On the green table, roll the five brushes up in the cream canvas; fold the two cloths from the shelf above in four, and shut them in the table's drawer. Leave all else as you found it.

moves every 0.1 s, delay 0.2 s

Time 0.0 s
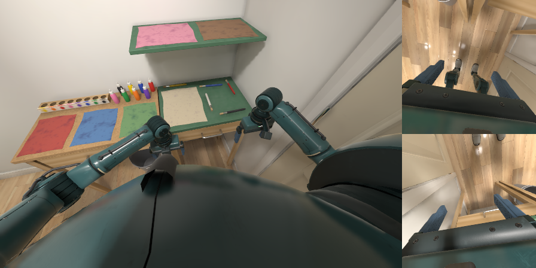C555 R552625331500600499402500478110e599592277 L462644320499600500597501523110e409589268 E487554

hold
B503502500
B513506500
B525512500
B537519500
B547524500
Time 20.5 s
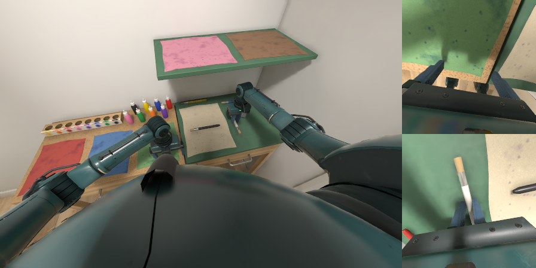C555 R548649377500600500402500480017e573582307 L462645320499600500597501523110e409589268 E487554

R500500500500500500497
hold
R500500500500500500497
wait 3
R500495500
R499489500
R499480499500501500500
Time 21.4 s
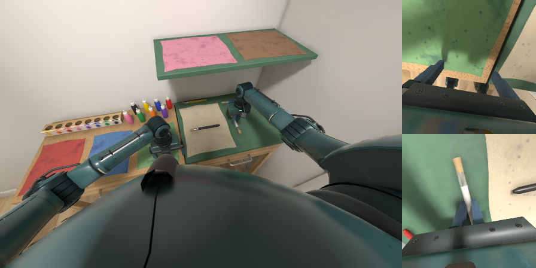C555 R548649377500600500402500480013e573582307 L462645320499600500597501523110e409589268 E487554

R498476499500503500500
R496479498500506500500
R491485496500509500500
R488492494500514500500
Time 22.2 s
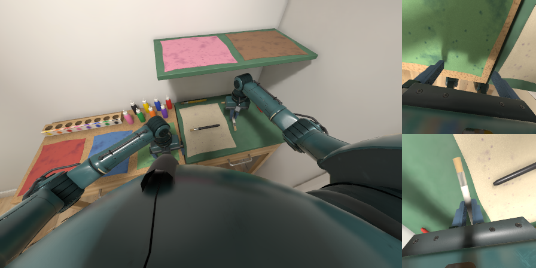C555 R542637374500600500400500503013e575582306 L462645320499600500597501523110e409589268 E487554

R484500493500518500500
R484500493500517500500
R485500492499517500500
R485500492500518500500
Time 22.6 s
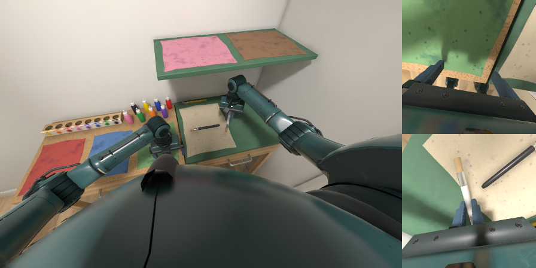C555 R534637370500600500405500532013e572585305 L462645320499600500597501523110e409589268 E487554

R484500493500518500500
R484500493500517500500
R485500493500517500500
R485500492500517500500
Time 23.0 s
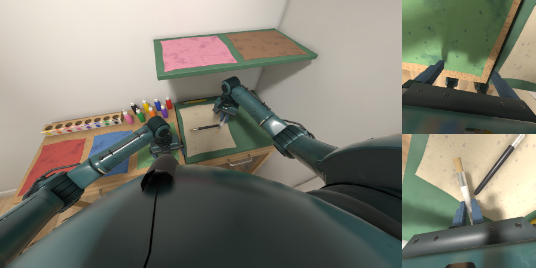C555 R529637368501600500415501553013e569587304 L462645320499600500597501523110e409589268 E487554

R485500492500518500500
R484500493500518500500
R485500493500517500500
R484500492500517501500
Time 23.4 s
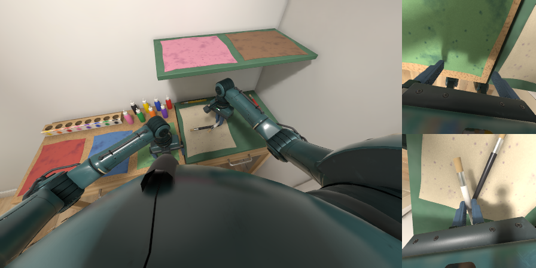C555 R522637364501600500431501573013e564590303 L462645320499600500597501523110e409589268 E487554

R485500492500518500500
R484500493500518500500
R485500493500517500500
R486501493500516500500e491504497
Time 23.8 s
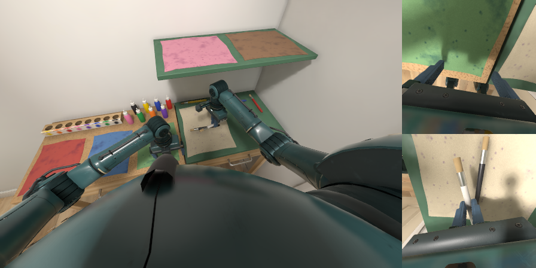C555 R515637361500600500455501590013e558593300 L462645320499600500597501523110e409589268 E487554

R486503493500515500500
R489507495500512500500
R492511496500508500500
R496515498
